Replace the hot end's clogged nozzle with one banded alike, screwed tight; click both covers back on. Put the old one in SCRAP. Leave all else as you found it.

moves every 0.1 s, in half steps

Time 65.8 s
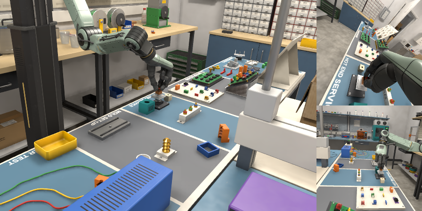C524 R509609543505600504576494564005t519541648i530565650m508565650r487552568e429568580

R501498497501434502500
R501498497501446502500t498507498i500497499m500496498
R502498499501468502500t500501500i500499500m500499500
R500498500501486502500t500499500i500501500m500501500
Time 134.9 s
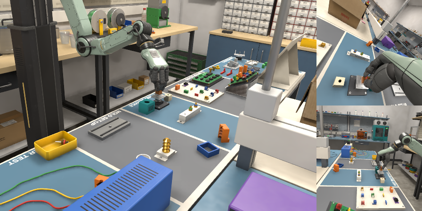C524 R509610543503600495544494411004t519542648i532565650m507565649r487551567e419585610

R503500501499574503500i497491497m500497499
R503500501499578503500
R502500499501580502500
R502500499501582502500
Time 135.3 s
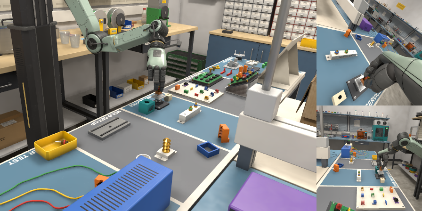C524 R509610543500600494488494401004t519541648i531565651m507565649r487551567e432579610

R502500499501580502500t503510497i498493497m500497499
R502500499501554502500t501503499i499498499m500499500
R500500500501524502500t500499500i500501500m500501500
hold
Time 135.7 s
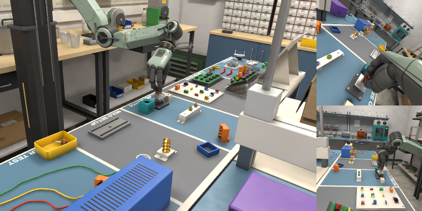C524 R509610543497600494449493414006t519540648i531566650m507566650r487551567e444571606

R500500500i500501500m500501500
Rt501500500i500501500m500501500
Rt501497500i500503500m500504500
Rt501493500i500509499m500510500r500499504
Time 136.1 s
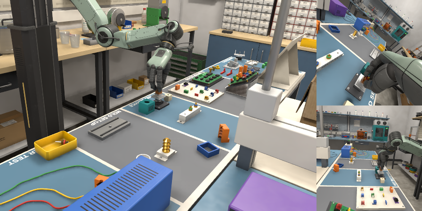C524 R509610543497600495449494414011t519538649i532569651m507569649r487551567e444571606

Ri499510499m500511500r500498506
Rt500497500i499507499m501506500r500499506
R500500500500494500500t500501500r500499507
R500500500500466500500t500503500i500499500r500499506
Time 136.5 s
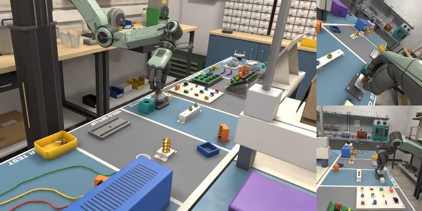C524 R509610543497600495453494412023t519534649i531577649m508577649r487549575e444571606

R498500501500436500500r500499505
R496500501500422500500r500499503
R496498501499418498500
R498500501499418498500r500500501
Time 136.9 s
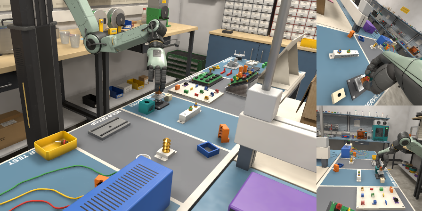C524 R509610543500600494510494401021t519536649i531576650m508577649r487548579e429581610

R499500498500424500500
R499500498500428500500
R497502499501430497500
R497500499501430497500
